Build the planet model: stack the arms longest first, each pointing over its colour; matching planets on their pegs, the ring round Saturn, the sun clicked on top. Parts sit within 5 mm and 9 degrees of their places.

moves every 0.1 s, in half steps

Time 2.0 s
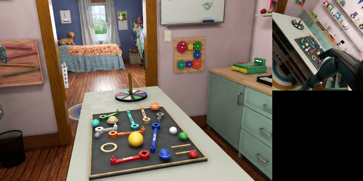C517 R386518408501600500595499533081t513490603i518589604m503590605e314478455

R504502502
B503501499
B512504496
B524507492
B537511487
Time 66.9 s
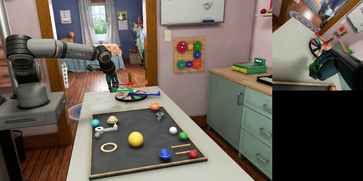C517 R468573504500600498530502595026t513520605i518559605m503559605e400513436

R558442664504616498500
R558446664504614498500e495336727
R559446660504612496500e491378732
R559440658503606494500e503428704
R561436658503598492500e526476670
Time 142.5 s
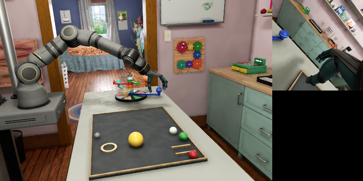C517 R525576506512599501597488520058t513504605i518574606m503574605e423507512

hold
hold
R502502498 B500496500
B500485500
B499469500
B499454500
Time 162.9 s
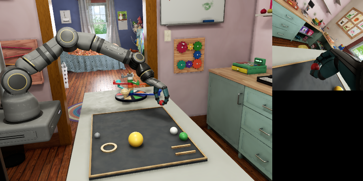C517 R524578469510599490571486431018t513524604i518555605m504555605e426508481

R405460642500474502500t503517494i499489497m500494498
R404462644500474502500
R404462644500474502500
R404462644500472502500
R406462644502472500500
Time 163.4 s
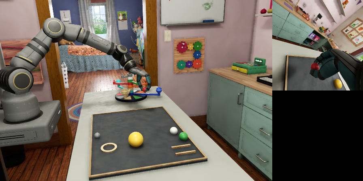C517 R506570497511599492581486444018t514524604i518556605m503555605e410498487

R406462644502472500500
R406464644500472500500
R406462644500472500500
R406462646500472502500
R406462644500472502500
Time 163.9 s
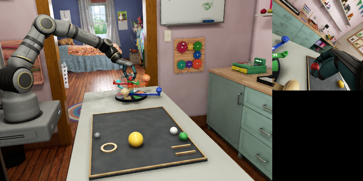C517 R489563524513599494590486459018t514524604i518556605m503555605e399494490

R406464644500472502500
R404470644500472500500
R406478644500474500500t501516495i499488496
R409496638502478500500
R418516625502484500500
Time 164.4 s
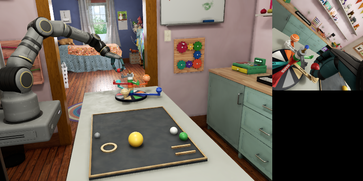C517 R472557552514599496596486475018t514524604i518556605m503555605e394497495

R436544598
R455564568500494500500
R475568538
R487560517
R497540506
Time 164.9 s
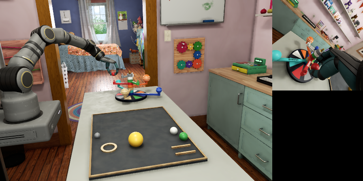C517 R463566565514599497597486480018t514524604i518555605m503554605e393505503

hold
hold
hold
hold
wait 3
R502500498t500517495
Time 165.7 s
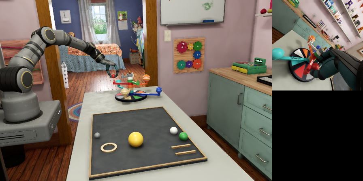C517 R463569566514599497597486480018t514524604i518555605m503554605e393506504

hold
hold
R502508498500500502500t502525491i499484494m501492497
R502514498498500502500t503526489i499482493m501491496
R502518498t503528489i499481493m501489496
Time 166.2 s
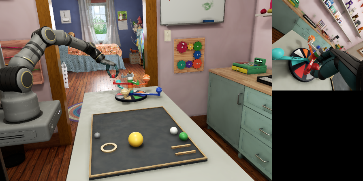C517 R463569566513599497597486480018t512524604i518555605m504555605e393507504

R502516498
R502514498
R502514498
R500514498
R500516498t505528488
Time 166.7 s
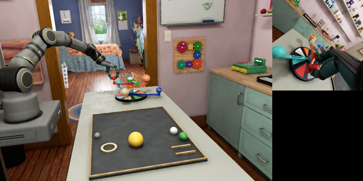C517 R463572566513599496597487480018t511524604i519554605m504554605e393508504

R500514498
R500514498
hold
hold
hold
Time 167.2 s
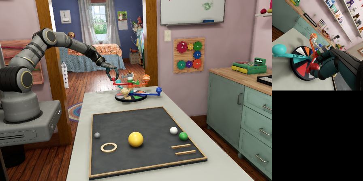C517 R463574566513599496597487480018t512524604i519554605m504554605e393508505

hold
R498510498497500492500
R496516500497500484500
R496522500497500482500
R498524498t505528488
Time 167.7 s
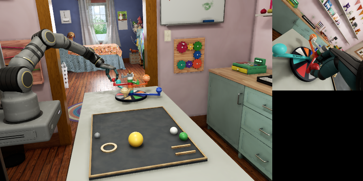C517 R463576566519598495596480481017t512524604i519554605m504554605e391509506

R500526498
R502526496
R502522498
R502516498
R500504498
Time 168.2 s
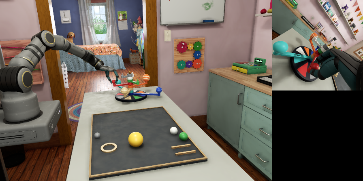C517 R463578566521598494596478480017t513524604i519554605m504554605e390511507

R500496498
R500488498500500504500
R502482498500500506500t505528488
hold
hold
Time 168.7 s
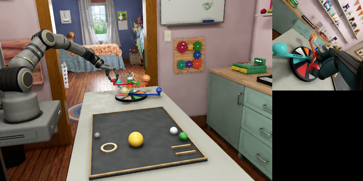C517 R463576566519598494596480481017t515524604i519555605m504554605e391510506

hold
R500498498500500502500
hold
hold
hold
Rt502522492i498485495m500493497
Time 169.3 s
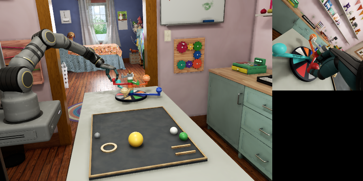C517 R463576566518598495596481481017t515524604i519555605m504554605e391509506

R500500498t501508498i499495499m500497499
Rt500499500i500501500m500501500
R500498498t500499500m500501500
Rt500498500i500501500m500502500
R500498498t500498500i500501500m500502500
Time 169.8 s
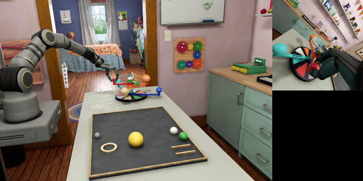C517 R463575566518598495596481481022t515522604i519558606m504556606e391509506

R502488498t500494500i500505500m500505500
R502472498t499490500i500511500m500510500
R502442498i499509500
R502418496t498494500m499506500
R507410487
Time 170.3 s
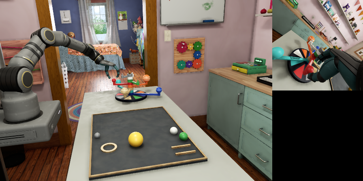C517 R463569566518598495596481481042t514512605i518567606m504567606e391507504

R516420471
R535444437
R554466403
R572490372500502500500
R582508353502504502500
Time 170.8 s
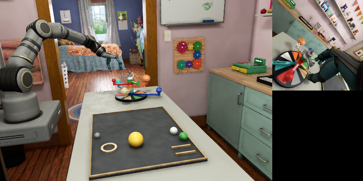C517 R468558557518598495596481481044t513511605i518568606m503567606e391497496

R587522340502506502500
R589530338502506502500
R591536336500506502500
R591538336500506502500
R589540336500506502500
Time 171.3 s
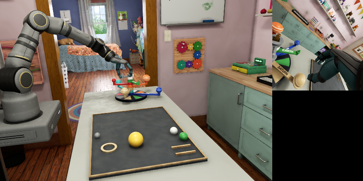C517 R485562525517598495596482477044t513511605i518568606m503567606e395490486

R589540336500508502500
R589540334502508502500
R589540336502508502500
R591540336502506502500
R591540336500506502500
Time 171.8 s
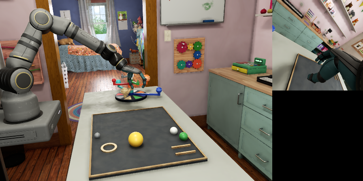C517 R501569495515599495595484472044t513511605i518568606m503567606e404490480

R591540336500506502500
R591538336500508502500
R589538336
R589540336502506500500
R589540336502506500500
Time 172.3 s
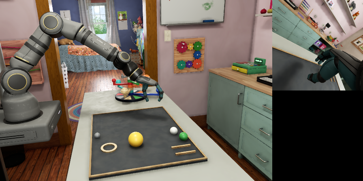C517 R518576465513599495594486469044t513511605i518568606m503567606e419495471

R591540334502508500500
R589542336
R587544338
R578546353502504500500
R566546374
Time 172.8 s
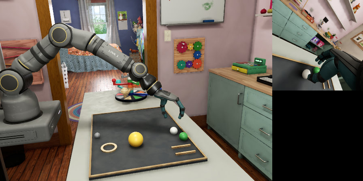C517 R534584435512599495593487465044t513511605i518568606m503567606e434506452

R547542408
R527538442
R514526471
hold
hold
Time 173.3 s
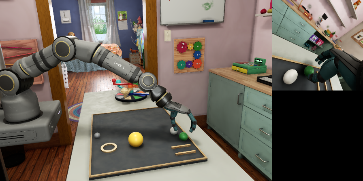C517 R540590423513599496593487464044t513511605i518568606m503567606e438515443

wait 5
R500504502
hold
hold
hold
hold
R498514500
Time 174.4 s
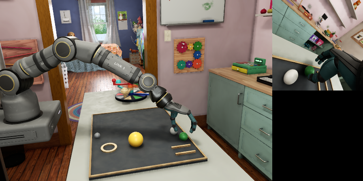C517 R540590423513599496592486464044t513511605i518568606m503567606e439516443

R498526500
R498538500
R500542500498500500500
R500532500
hold
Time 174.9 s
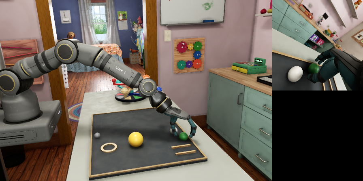C517 R540595424513599495593486465044t513511605i518568606m503567606e440518444

hold
hold
R500504500
hold
Rt500504500i500497500m500497500
Rt500509500i500492500m500491500
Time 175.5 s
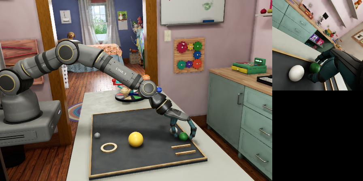C517 R540597423513599495592486465040t513513605i518566606m503566606e440519445

Rt500512500i500488500m500487500
Rt500512500i500487500m500487500
Ri500493500m500497500
Rt500504499i500497499m500498499
Rt501512496i499493497m500496497
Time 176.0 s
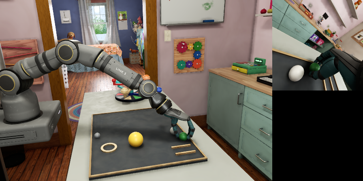C517 R540597423513599495592486465026t513519605i518557606m503558606e440519445

Rt502519494i499489496m501493497
R500500500t502520494i499488496
R500490500t502520494i499487496m501492497
R498476500
R497464506
